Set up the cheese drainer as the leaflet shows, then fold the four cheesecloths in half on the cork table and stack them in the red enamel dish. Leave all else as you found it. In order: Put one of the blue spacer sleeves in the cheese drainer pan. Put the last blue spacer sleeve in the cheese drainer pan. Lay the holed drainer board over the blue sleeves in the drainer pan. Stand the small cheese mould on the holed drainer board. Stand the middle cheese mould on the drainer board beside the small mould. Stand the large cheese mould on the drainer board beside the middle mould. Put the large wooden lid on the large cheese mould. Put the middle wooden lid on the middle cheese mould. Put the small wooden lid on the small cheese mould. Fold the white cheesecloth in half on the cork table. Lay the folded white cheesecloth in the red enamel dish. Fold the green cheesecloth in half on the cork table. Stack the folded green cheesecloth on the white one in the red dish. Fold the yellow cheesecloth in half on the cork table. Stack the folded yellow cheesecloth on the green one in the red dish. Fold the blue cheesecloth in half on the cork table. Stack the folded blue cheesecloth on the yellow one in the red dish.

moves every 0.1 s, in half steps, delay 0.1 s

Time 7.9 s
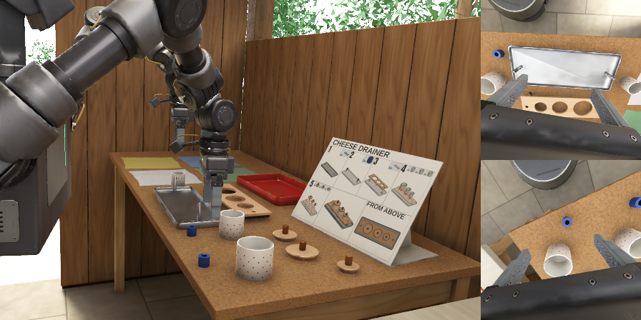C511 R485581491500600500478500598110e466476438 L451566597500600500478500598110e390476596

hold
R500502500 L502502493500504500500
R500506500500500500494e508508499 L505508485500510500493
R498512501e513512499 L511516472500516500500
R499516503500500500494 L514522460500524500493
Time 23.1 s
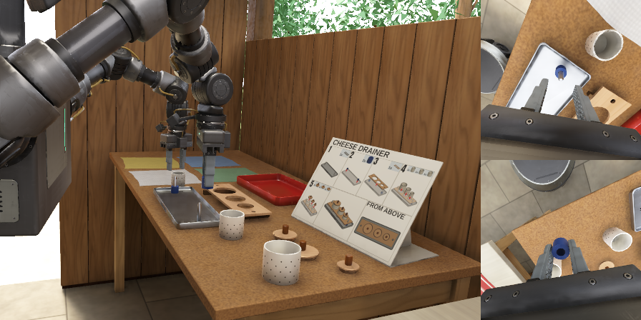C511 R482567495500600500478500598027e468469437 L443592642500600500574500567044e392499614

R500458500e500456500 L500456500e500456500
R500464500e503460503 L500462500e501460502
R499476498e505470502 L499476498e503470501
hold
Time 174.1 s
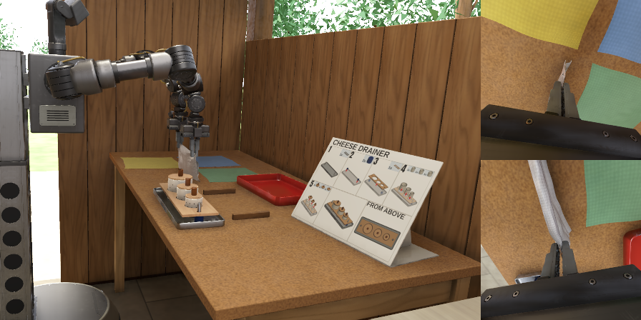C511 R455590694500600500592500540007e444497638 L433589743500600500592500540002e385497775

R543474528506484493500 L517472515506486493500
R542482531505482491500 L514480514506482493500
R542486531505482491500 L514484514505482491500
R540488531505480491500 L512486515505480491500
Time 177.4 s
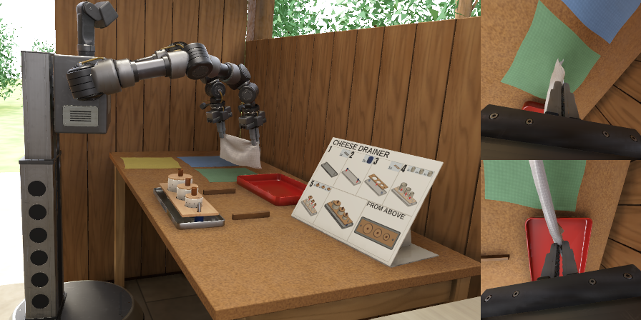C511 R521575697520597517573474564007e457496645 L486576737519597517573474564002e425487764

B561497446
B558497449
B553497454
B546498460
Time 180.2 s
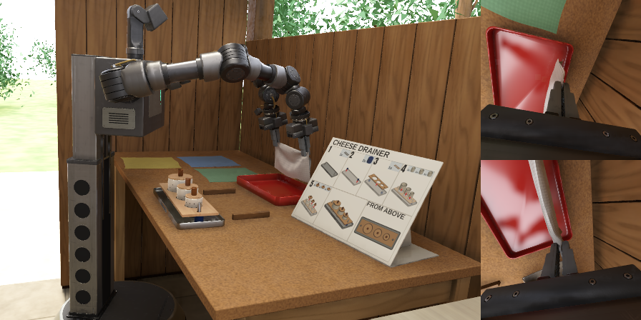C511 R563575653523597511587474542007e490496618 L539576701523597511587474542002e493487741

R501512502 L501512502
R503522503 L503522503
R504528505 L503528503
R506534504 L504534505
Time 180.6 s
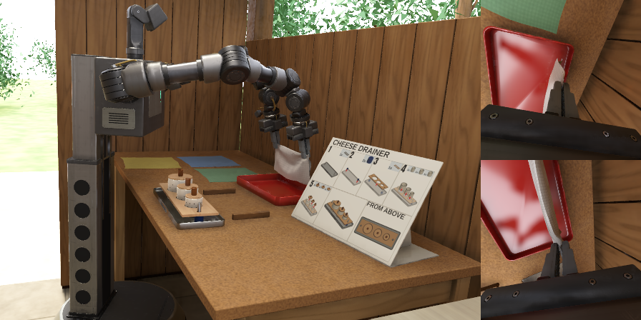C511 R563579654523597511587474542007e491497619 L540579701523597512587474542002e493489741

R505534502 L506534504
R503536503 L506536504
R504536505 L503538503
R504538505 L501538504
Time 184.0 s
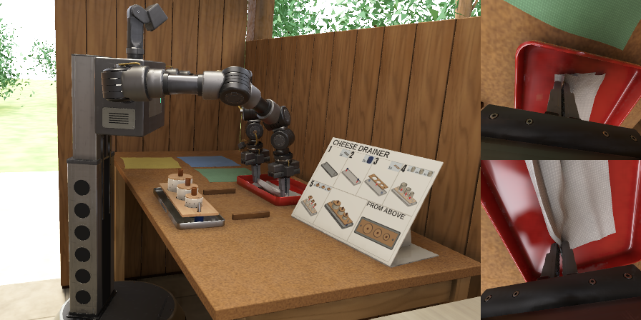C511 R545614645511599505589488544007e493514609 L520613692511599506589487544002e498513738

R495500498 L484496493
R495502498497500503500 L484502493498500505500
R495502498497500503500 L484508493
R495504498 L486510492499500503500
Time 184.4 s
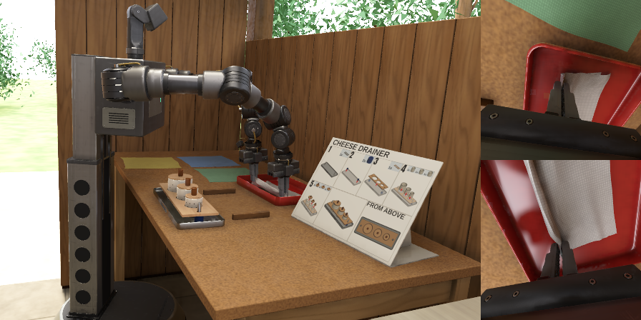C511 R544614645509600504589490544007e493514610 L517612691509600504589490545002e498513739

R495504498499500503500 L489508494499500503500
R497504497 L492506497
L495504498
hold
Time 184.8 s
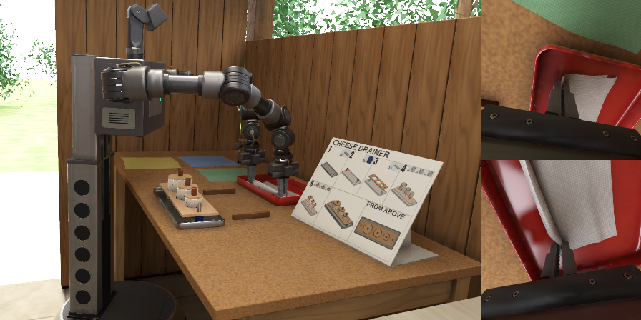C511 R543614644507600503589492544007e493514611 L515614689507600503589492545002e498515739

hold
L498500501
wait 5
L499500503
hold
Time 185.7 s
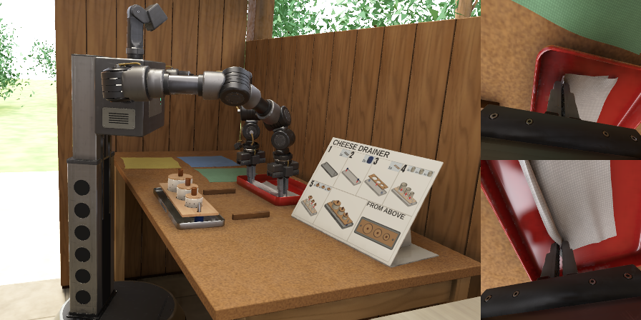C511 R543614644507600503589493544007e493514611 L514614689507600503589492545002e498515739

hold
hold
R497502499500500500507 L500500500498500501512
R497504499500500500511 L497502499498500501516e499494498
R495504498 L495502498e500496494
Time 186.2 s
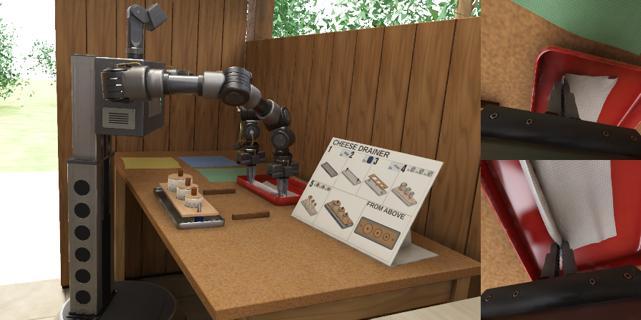C511 R543615644507600503589493544009e493514610 L514614690507600503589493545002e498515739

R492500497500500500505e499498492 L492500497500502500518
R494496496e498502490 L492498497
R492496497500500500504e499500487 L492498497500500500504
R497486499500500500500 L499486496
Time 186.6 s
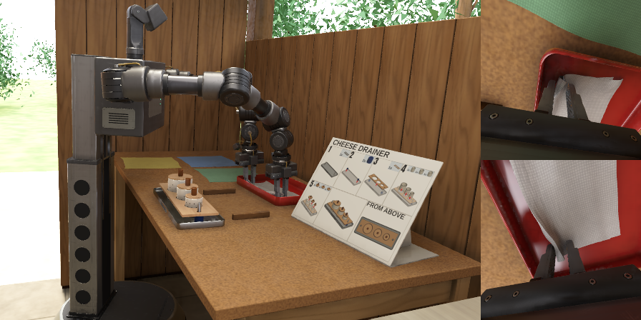C511 R542615644507600503589493544025e493515609 L513614689506600503589493544024e498515739

R497484499500500500506 L497484499500500500506
R498476501 L498474501
R500466500500500500506 L500466500500500500506
R503456501 L503456501
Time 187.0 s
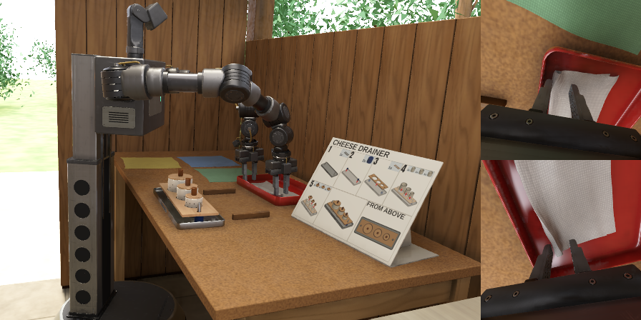C511 R541612643507600503589492544031e493512608 L513611689507600503589493544030e498512739

R506448504 L506448504
R507440506 L509440505e493452505
R509436505 L508438503
R505438502 L505438502
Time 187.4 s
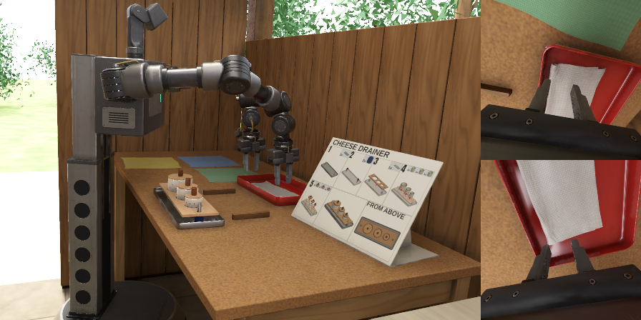C511 R542600644507600503589492544037e492505607 L514599690507600503589493545036e497505741

R502444499 L503442501
R500454500 L500454500
R500464500 L500464500
R500476500 L500476500e494476496
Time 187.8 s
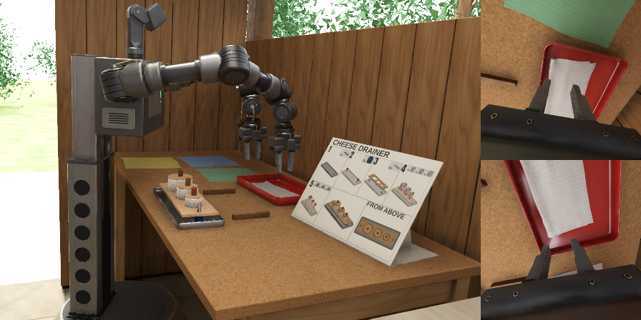C511 R543589644507600503589492544037e491498607 L514589690507600502589493545036e496497742

R500484500 L500486500e493476494
L500494500
hold
hold
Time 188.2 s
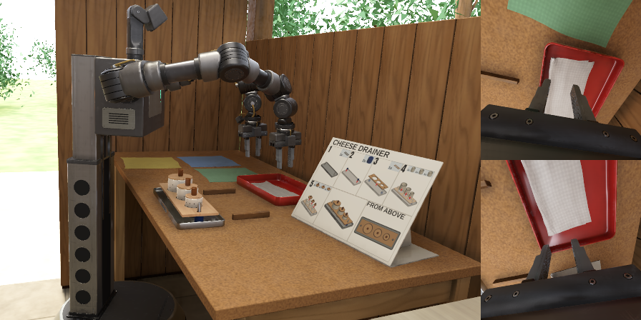C511 R543586644507600503589492544037e490495607 L514586690507600503589493544036e495493742

hold
R484498502501504502500 L493498503501504502500
R467496502499510503500 L486498508501510502500
R446494504499516503500 L479496512501516502500
R429494506501520502500 L472494515501520502500
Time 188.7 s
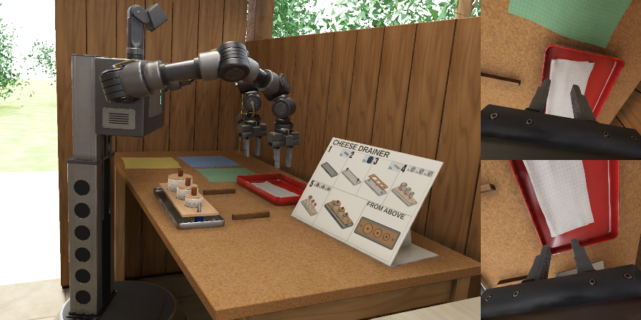C511 R540586644506600503591494542037e490495606 L513586690506600503591494542036e494492743

R415492508499524503500 L465492520499524503500
R406492507499526503500 L463492521499526503500
R404492507499528503500 L461494522499528503500
R402492508500528504497e492486473 L462494523500528504497
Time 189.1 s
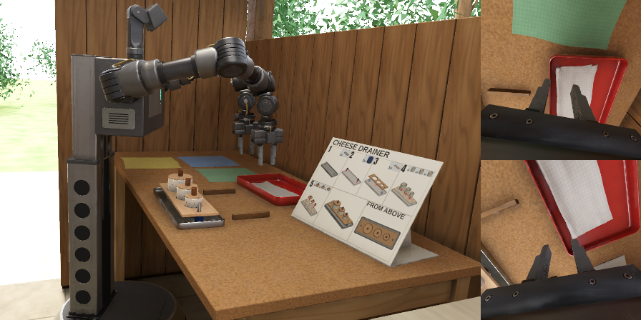C511 R524585646505600501596495526037e488492598 L507585694505600502596495527036e494491748

R402492508500528504500e493486481 L462492523500528504500
R403492510500528504500e495490487 L462492523500528504500
R402494508500528504500e496494491 L461494522500528504500
R404494507500528504500e497492497 L463494521501528504500
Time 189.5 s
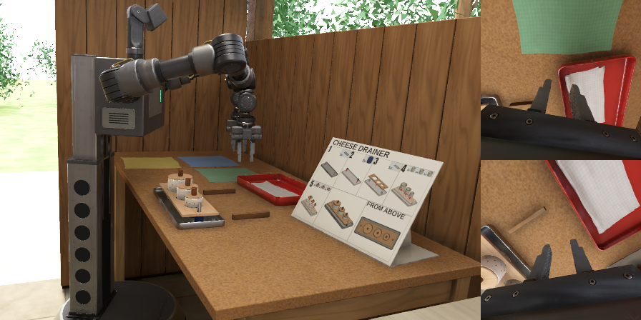C511 R504583648504600501600496507034e487490593 L499583699503600500600497507033e492488754

R413494508500526504500 L467494519501526502500
R428494507500522504500 L472494517499520503500
R446496506500516504500 L479496512499514503500
R461498505500510504500 L485498510501510502500
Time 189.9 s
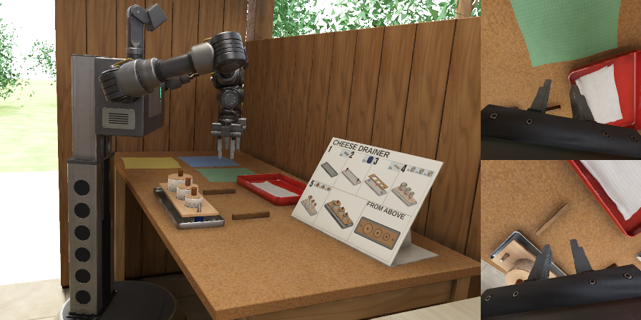C511 R486582649502600500599498489034e486488593 L492582703501600500599499489033e491487758

R479500502 L491498506501506502500
hold
R499500498500500500500 L499500498500500500500
R500500500
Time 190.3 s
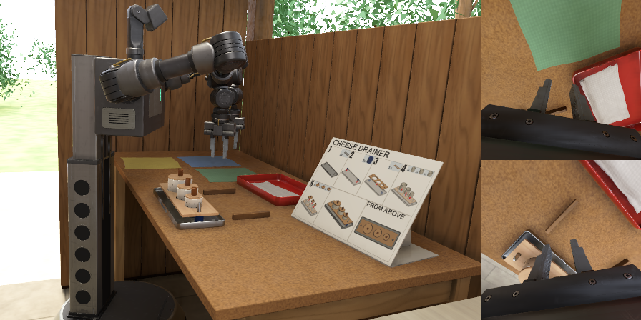C511 R481582649500600500599500484034e486488594 L490581704500600500599500484033e491487760

L500500500
B500500503
B500500513
B500500527
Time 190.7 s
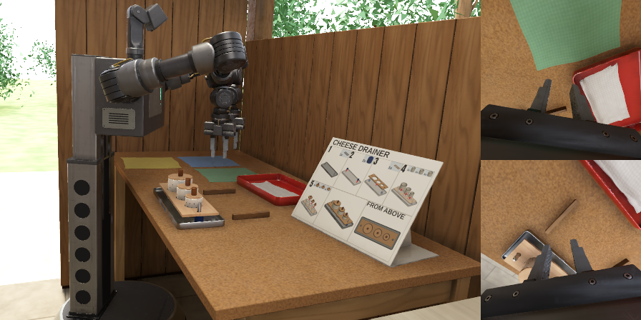C511 R481582650500600500599500484034e487488594 L490582704500600500599500484033e491487760

L500500504 B500500540
R500498504 B500500552
R500498504 B500500562
L499500503 B500500567
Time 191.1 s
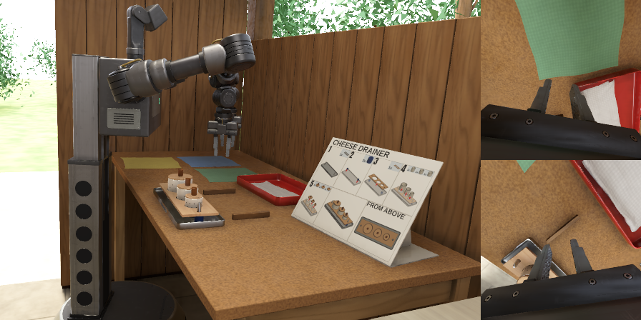C511 R484582661500600500600500496034e496488607 L486582717500600500600500496033e480487772

B500500571
R498500501 B500500572
B500500571
B500500567
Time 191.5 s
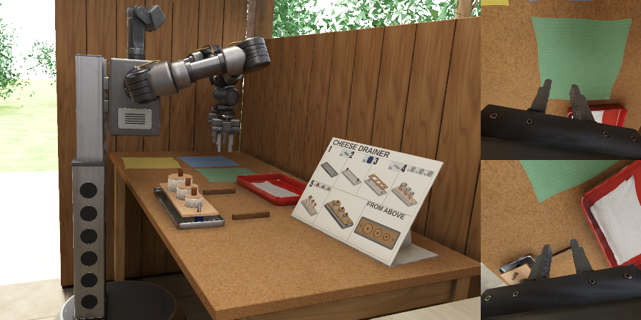C511 R485582683500600500598500517034e508488633 L476582738500600500598500517033e458487791

R500500500 B500500559
B500500550
B500500539
R500500496 B500500525
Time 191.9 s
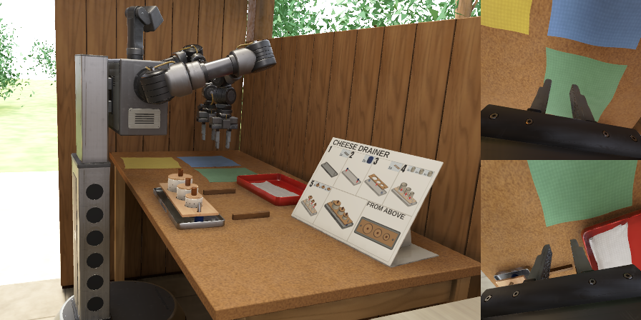C511 R482582701500600500594500534034e514488657 L464582753500600500594500534033e435487802

L501500497 B500500512
L503500497
hold
R501500497
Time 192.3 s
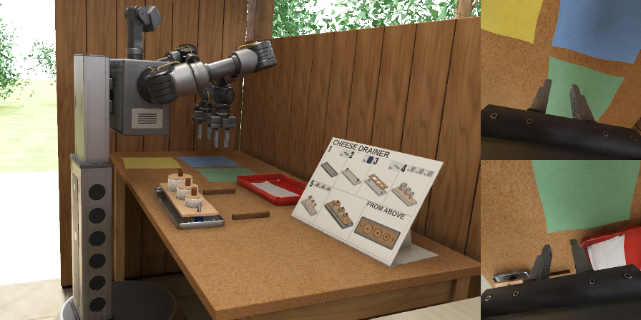C511 R481582707500600500592500540034e515488663 L459582758500600500592500540033e429487805

hold
hold
hold
hold
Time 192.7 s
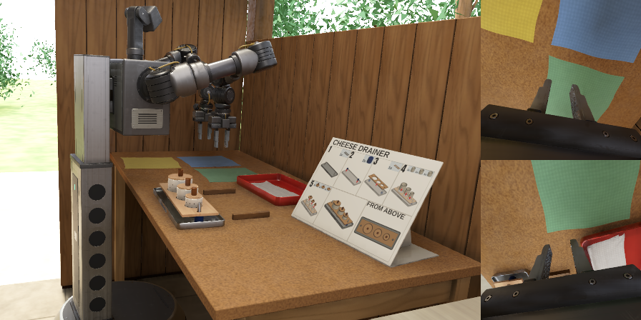C511 R481582706500600500592500540034e515488663 L459582757500600500592500540033e430487804

R497510499 L499510498
R495522498 L497522497
R490536495 L492536497
R490546495 L492546497
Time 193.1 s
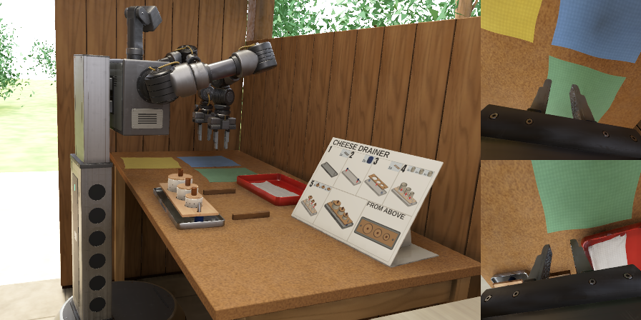C511 R480584706500600500592500540034e515490663 L459584757500600500592500540033e431488804

R487556494 L491556495
R484562493 L491562493
R482564492 L489564494
R484564493 L489564494500502500500
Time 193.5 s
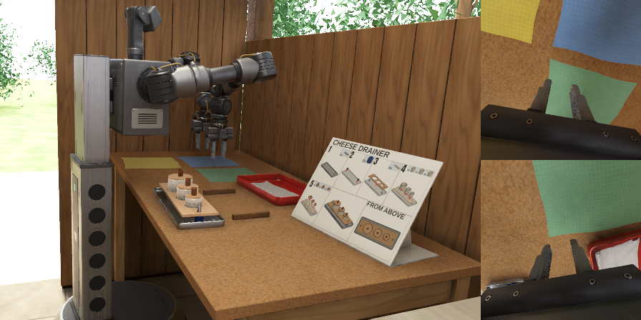C511 R478595705500600500592500540034e516499667 L457595756500600500592500540033e434497805

R485564495 L489564494e514548497
R487564494500502500500 L490564495e513548495
R491556495 L495556498
R494546496 L497546499
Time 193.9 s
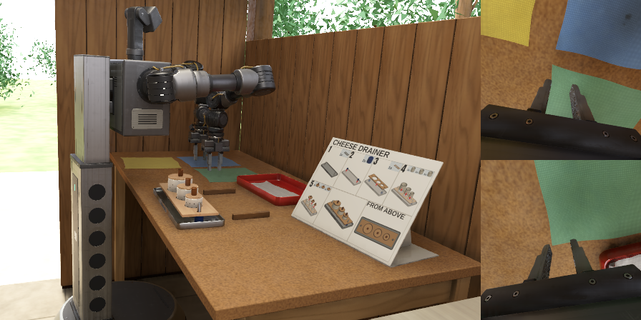C511 R475608704500600500592500539034e517511671 L455608755500600500592500539033e437508804

R497536499 L497536499
R500526500 L499526498
R500518500 L500518500
R500514500e501508502 L500512500
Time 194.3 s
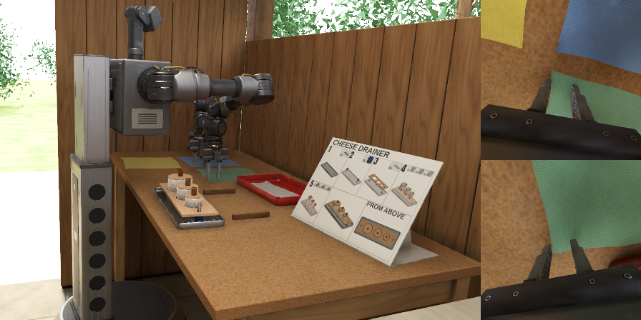C511 R474616703500600500592500539034e517518672 L455616755500600500592500539033e438515804

R500510500e503502501 L500508500
R500506500 L500508500
R499504498500500500497
R500506500500500500494 L500504500500500500494
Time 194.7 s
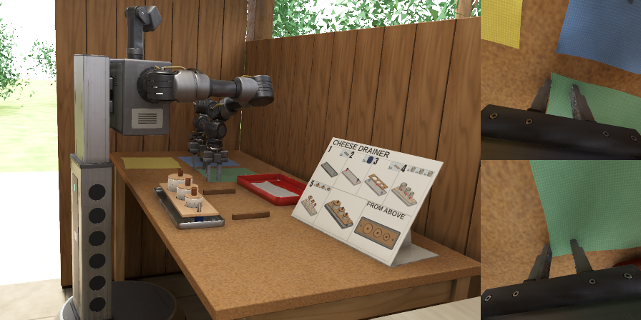C511 R474618703500600500592500539034e516519672 L455618755500600500592500539033e438516804

hold
R503506501500500500490 L503506501500500500490
R505506502 L505506502
R507506502500500500497 L505506502500500500497
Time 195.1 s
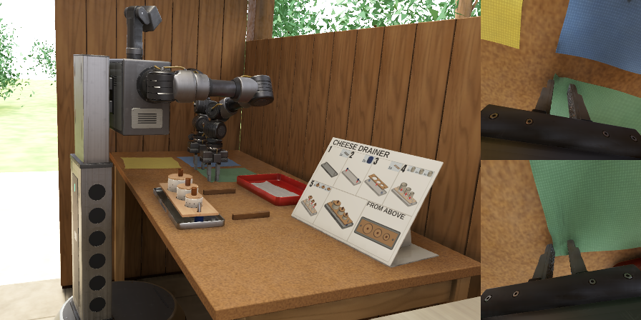C511 R474618703500600500592500539024e516519672 L455618755500600500592500539024e438516804

R507506502 L508506503
R510506503500500500497 L508506503500498500496
R510506503 L508506503
R510506503500500500496 L508506503500500500496
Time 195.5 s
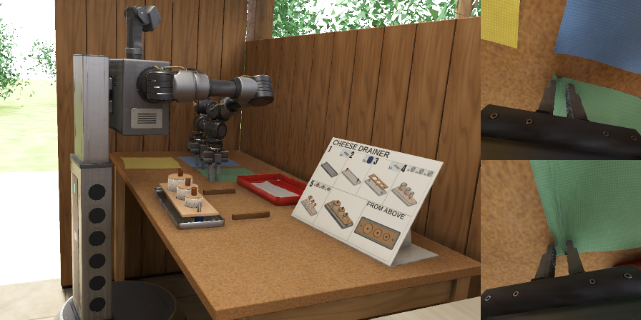C511 R475618704500600500592500539019e517519671 L455618755500600500592500539018e438516803

R510506503
R510506503500502500496 L508506503500500500495
L508506503
R507506502500500500497 L508506503500500500497
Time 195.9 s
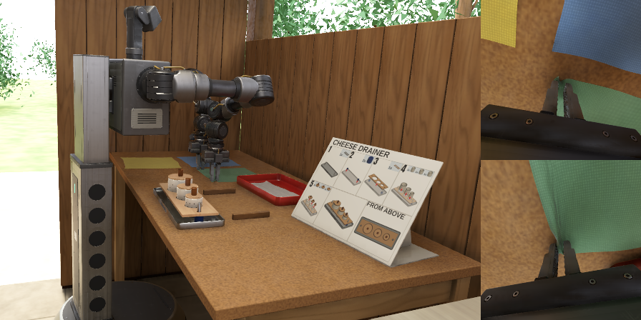C511 R476618704500600500592500539012e517519671 L456618755500600500592500539011e438516803

R510506503 L508506503
R507506502499500498497 L506506504500500500497
R507506502 L506506504
R507506502 L507506506
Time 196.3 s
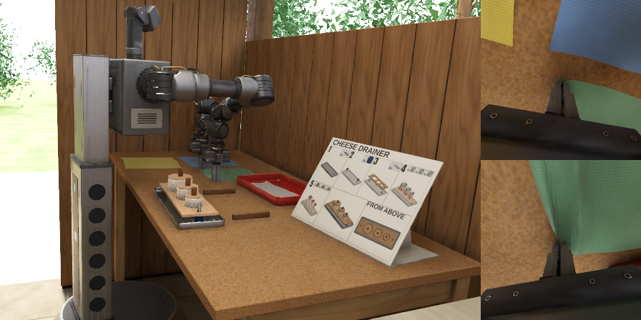C511 R476618705500600500592500539003e517519670 L457618755500600500592500539002e438516803

hold
hold
R506506500
hold
hold
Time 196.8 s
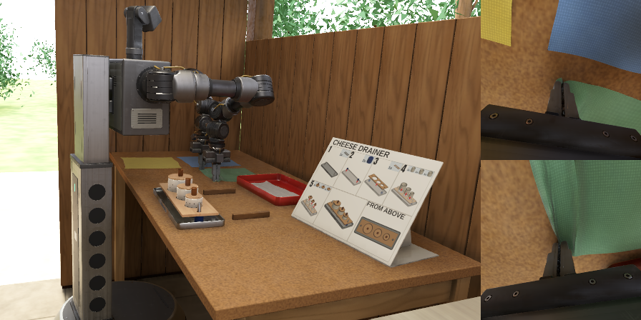C511 R477618705500600500592500539002e517519670 L457618756500600500592501539002e438516804

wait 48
R507500502 L506498504
R511492502 L509490505
R513480501 L510480505
R513470501 L512470504
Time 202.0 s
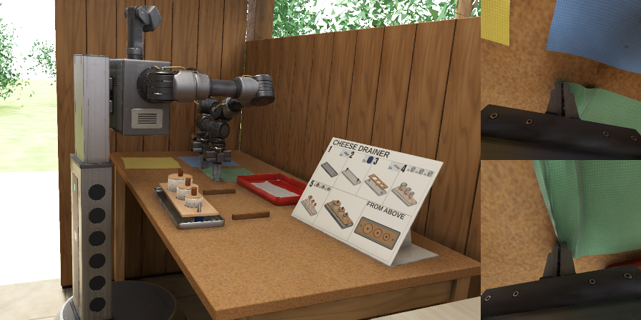C511 R478617705500600500592500539002e517518670 L458617756500600500592500539002e438516804

R517464504500500500500 L516464507
R523464508 L523464510
R530468510 L529470512e500468496
R532472511 L533472513
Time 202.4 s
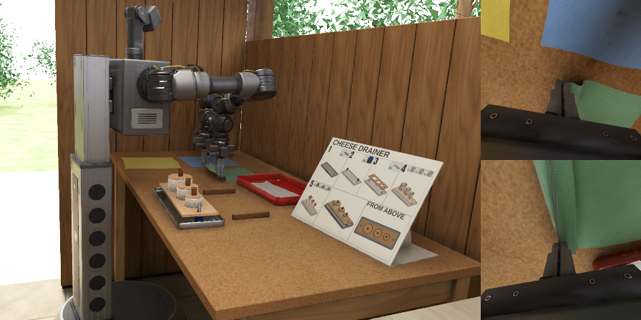C511 R481611706500600500592500539002e518512668 L462610757500600500592500539002e437510804

R535474512 L533474513
R535474512 L533472513
R535474512 L533474513
R535474512 L534474515
